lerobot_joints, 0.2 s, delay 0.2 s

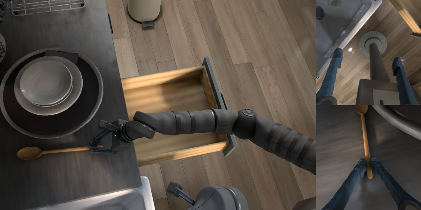R joints 66 0 -65 60 -142 63 -16, 714 162 921, 44 53 -73, 77 -63 1, 10. L joints 104 39 -61 128 -113 144 -138, 308 144 1190, 0 0 -100, 0 -100 0, 124. Camera 379 309 2071, 23 -34 -91, -72 -69 7
{"right_j1.pos": 65.9, "right_j2.pos": 0.3, "right_j3.pos": -65.1, "right_j4.pos": 59.8, "right_j5.pos": -141.9, "right_j6.pos": 63.0, "right_j7.pos": -15.6, "right_grip.pos": 8, "left_j1.pos": 104.0, "left_j2.pos": 38.8, "left_j3.pos": -60.8, "left_j4.pos": 128.3, "left_j5.pos": -112.9, "left_j6.pos": 144.0, "left_j7.pos": -138.0, "left_grip.pos": 100}

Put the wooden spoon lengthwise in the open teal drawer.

{"right_j1.pos": 61.2, "right_j2.pos": 13.6, "right_j3.pos": -65.3, "right_j4.pos": 82.1, "right_j5.pos": -146.3, "right_j6.pos": 68.9, "right_j7.pos": -9.5, "right_grip.pos": 0, "left_j1.pos": 104.1, "left_j2.pos": 38.7, "left_j3.pos": -60.9, "left_j4.pos": 128.3, "left_j5.pos": -112.9, "left_j6.pos": 144.0, "left_j7.pos": -138.0, "left_grip.pos": 100}
